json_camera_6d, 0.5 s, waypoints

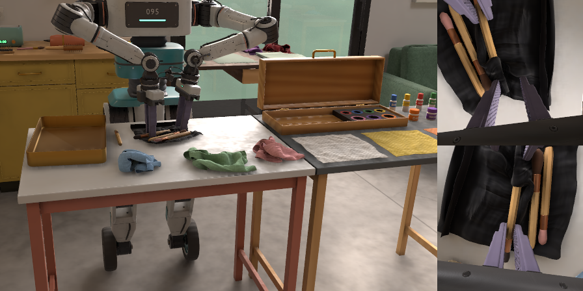R -247 -48 1832, -3 94 35, 55 31 -78, 14. L -143 -77 1913, -19 94 29, -44 -35 82, 38. Base. Camera 618, 3 -94 -35
{"right": {"position": [-0.247, -0.048, 1.832], "rotation": [0.837, -0.167, 0.521, 0.547, 0.308, -0.779], "gripper": 0.014}, "left": {"position": [-0.143, -0.077, 1.913], "rotation": [-0.875, -0.030, -0.482, -0.443, -0.352, 0.825], "gripper": 0.038}, "base": [0.000, 0.000, 0.000]}

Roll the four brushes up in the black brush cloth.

{"right": {"position": [-0.247, -0.047, 1.832], "rotation": [0.837, -0.167, 0.521, 0.547, 0.308, -0.779], "gripper": 0.010}, "left": {"position": [-0.143, -0.069, 1.916], "rotation": [-0.876, -0.033, -0.482, -0.442, -0.348, 0.827], "gripper": 0.030}, "base": [0.000, 0.000, 0.000]}
